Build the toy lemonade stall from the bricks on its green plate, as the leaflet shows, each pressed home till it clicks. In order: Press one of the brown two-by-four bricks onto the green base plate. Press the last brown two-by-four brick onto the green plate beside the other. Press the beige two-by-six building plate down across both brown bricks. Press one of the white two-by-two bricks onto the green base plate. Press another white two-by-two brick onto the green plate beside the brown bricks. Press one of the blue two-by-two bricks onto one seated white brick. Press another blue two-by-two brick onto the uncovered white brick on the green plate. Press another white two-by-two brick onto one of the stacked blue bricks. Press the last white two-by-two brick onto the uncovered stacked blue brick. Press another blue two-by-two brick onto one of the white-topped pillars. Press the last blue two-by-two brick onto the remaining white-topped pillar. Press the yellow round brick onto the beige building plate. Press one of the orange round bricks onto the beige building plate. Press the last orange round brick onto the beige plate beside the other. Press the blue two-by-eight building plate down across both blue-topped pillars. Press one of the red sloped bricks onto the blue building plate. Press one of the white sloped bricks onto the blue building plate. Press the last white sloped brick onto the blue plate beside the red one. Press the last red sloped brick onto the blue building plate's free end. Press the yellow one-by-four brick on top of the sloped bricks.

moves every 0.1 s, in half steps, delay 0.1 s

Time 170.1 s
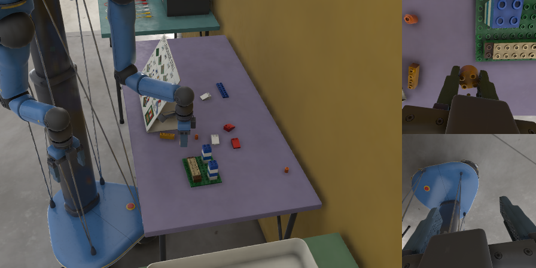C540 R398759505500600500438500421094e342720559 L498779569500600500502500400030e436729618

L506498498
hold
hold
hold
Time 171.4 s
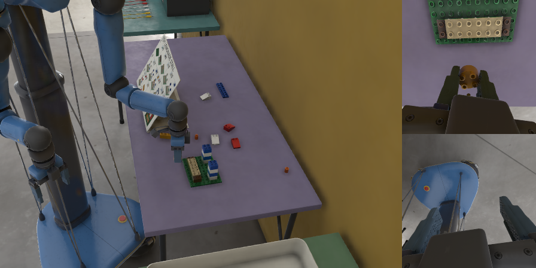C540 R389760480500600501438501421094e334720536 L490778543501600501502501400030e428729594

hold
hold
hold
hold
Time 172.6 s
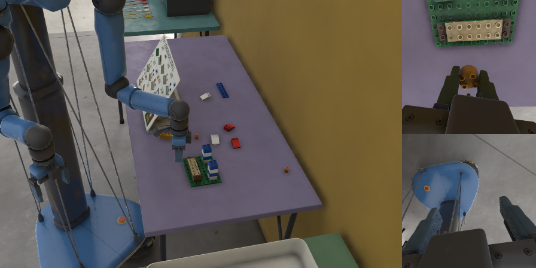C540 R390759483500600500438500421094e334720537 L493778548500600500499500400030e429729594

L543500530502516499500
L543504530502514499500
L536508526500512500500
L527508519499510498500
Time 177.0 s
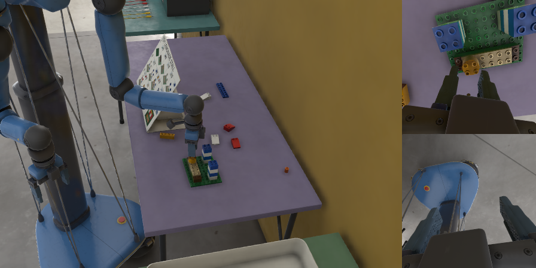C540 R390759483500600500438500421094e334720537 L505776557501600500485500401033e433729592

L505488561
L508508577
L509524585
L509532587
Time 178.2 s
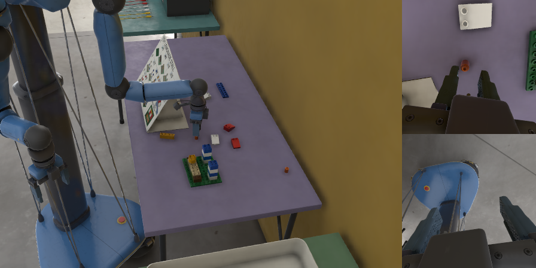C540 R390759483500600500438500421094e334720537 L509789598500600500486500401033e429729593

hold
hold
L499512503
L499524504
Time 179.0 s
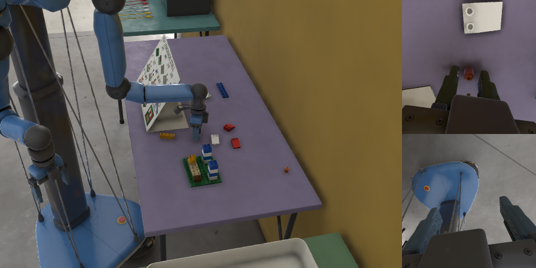C540 R390759483500600500438500421094e334720536 L509796599500600500486500401033e430729593

hold
hold
L500500500500500500467
hold
hold
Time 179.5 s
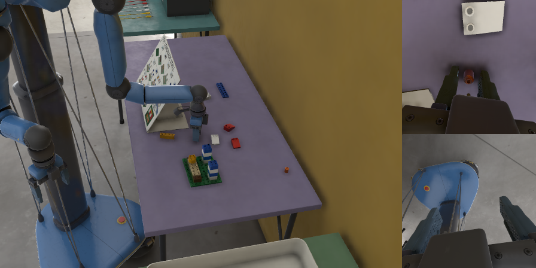C540 R390759483500600500438500421094e334720536 L509797599500600500486500401033e430729593

hold
hold
hold
hold
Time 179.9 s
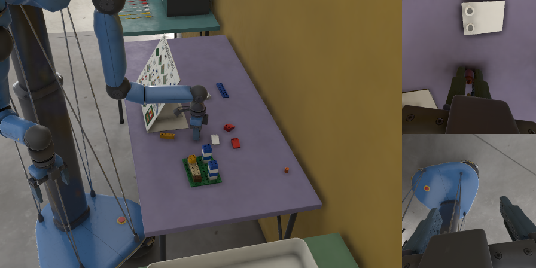C540 R390759483500600500438500421094e334720536 L509797599500600500486500401014e430729593

hold
L500476500
L499454496500502500500
L499444484500508500500
L498442467500516500500
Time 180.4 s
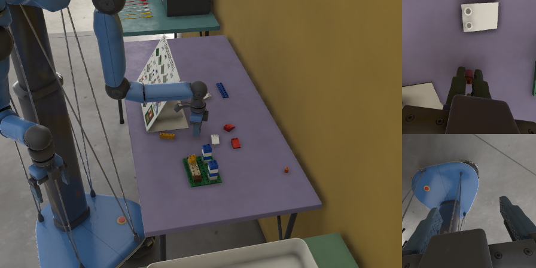C540 R390759483500600500438500421094e334720536 L509788597501600500483500402014e429729593

L496442442500528500500
L494444422500538500500
L494446411499542503500
L495452407499544503500
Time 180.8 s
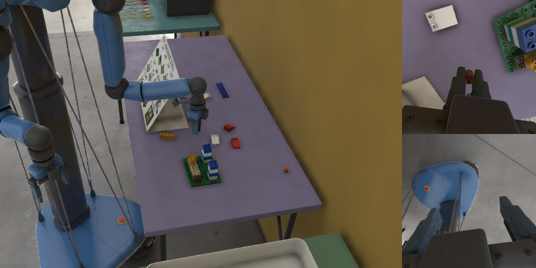C540 R390759483500600500438500421094e334720536 L508774579501600500454501411014e430729593

L494464405498548501500
L494478403498548501500
L494500403498546501500
L494522410498544501500
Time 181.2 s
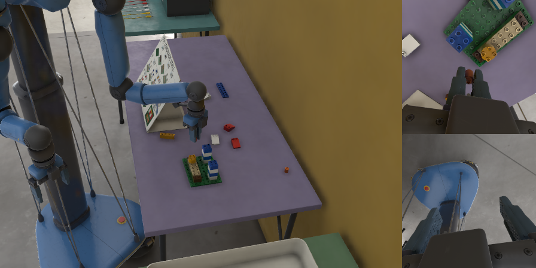C540 R390759483500600500438500421094e334720536 L507771560501600500428501430014e435729591

L494536424500538500500
L496542442500530500500
L499536458498520501500
L500526473498512501500
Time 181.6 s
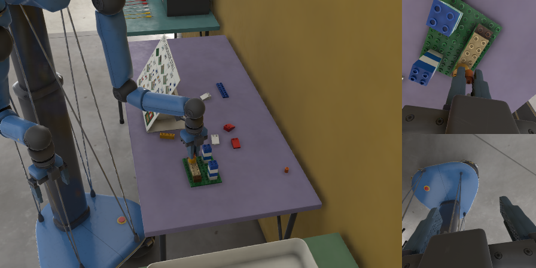C540 R390759483500600500438500421094e334720536 L506779547500600500414500449014e438729588

L498514488498506501500
hold
L500500500
hold
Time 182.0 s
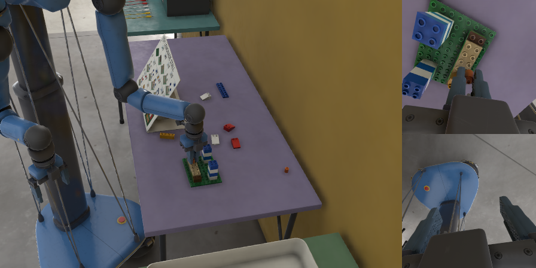C540 R390759483500600500438500421094e334720536 L506781545500600499413500451014e438729588

hold
L500506500
L498514501
L498520501
L498524501
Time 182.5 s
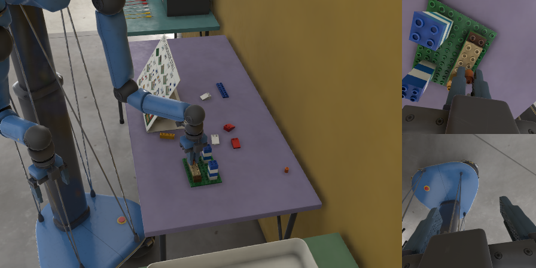C540 R390759483500600500438500421094e334720536 L505784545500600499413500451014e438729588

L500520500
L500514500
L500510500
L500508500
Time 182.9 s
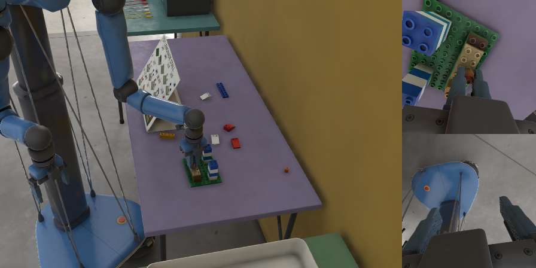C540 R390759483500600500438500421094e334720536 L505787545500600499413500451014e438729588

L502506499
L502504499
L500506500
L500508500
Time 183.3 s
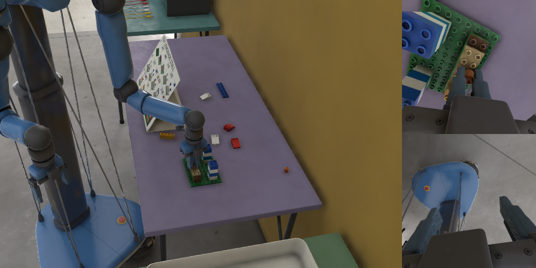C540 R390759483500600500438500421094e334720536 L506788545500600499413500451014e438729588

L500508500
L500506500
L500506500
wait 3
L500504500
L500502500
hold
hold
L500502500500500500512
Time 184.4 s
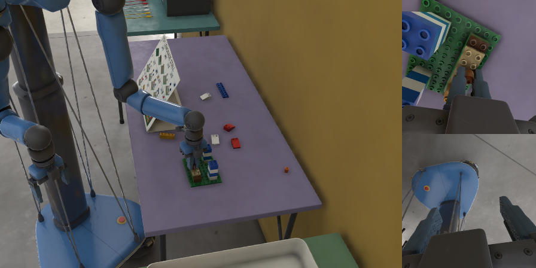C540 R390759483500600500438500421094e334720536 L506789545500600499413500451014e438729588

hold
hold
hold
hold
hold
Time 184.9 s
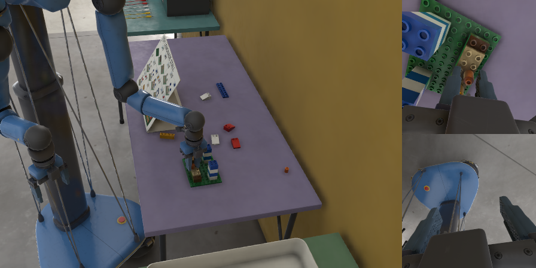C540 R390759483500600500438500421094e334720537 L506789545500600499413500451026e438729588

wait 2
L500478500
L503454501500500500507
L513438500500502500500
L529430499500504500500
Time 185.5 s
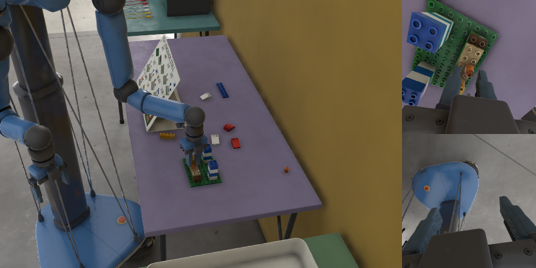C540 R390759483500600500438500421094e334720537 L507780545500600499412500452027e439729588

L551436500500504500500
L570450502502506499500
L585458502502508499500
L594460503500510500500
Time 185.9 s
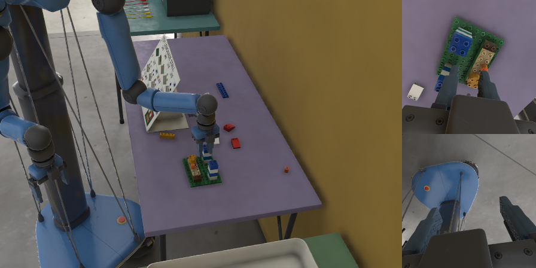C540 R390759483500600500438500421094e334720537 L521768545500600500410500456033e452726582

L595460503500510500500
L593460501500510500500
L593458501500510500500
L594458503500508500500
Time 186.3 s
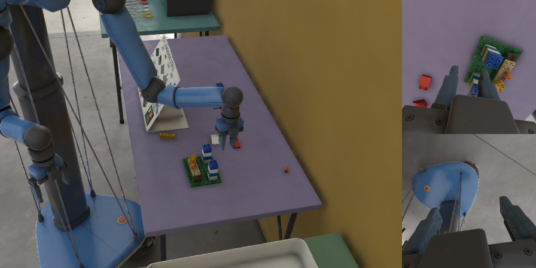C540 R390759483500600500438500421094e334720537 L543759546500600499407499463033e471718576

L594460503499508498500
L593460501501510497500
L593460501501510497500
L589460503499508498500
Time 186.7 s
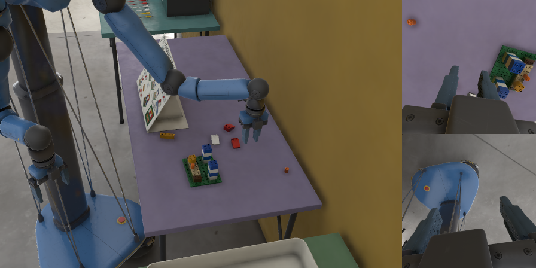C540 R390759483500600500438500421094e334720537 L564751546500600500405500470033e489704572

L578466502500508500500
L564472502500506500500
L546478500499504498500
L532484500
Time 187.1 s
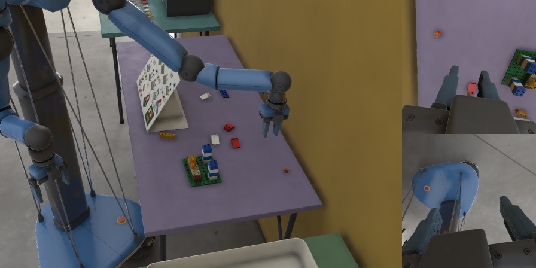C540 R390759483500600500438500421094e334720537 L578744547499600500403499475033e502688571

L517492501
hold
hold
hold
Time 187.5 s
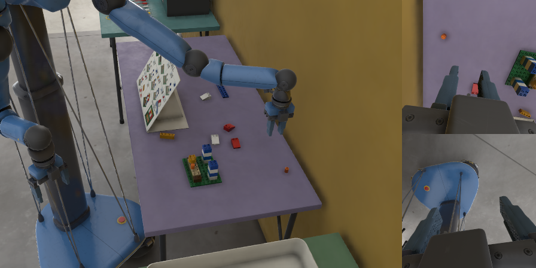C540 R390759483500600500438500421094e334720537 L581743547500600500403500475033e504685570

B503502500
B509510500
B517521500
B524529500
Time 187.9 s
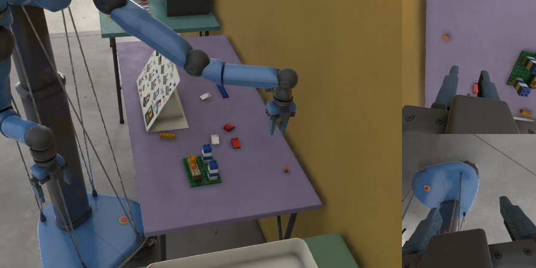C540 R394759483501600500438501421094e340720538 L585742547501600500403501475033e510686572

B526532500
B523529500
B516520500
B507508500
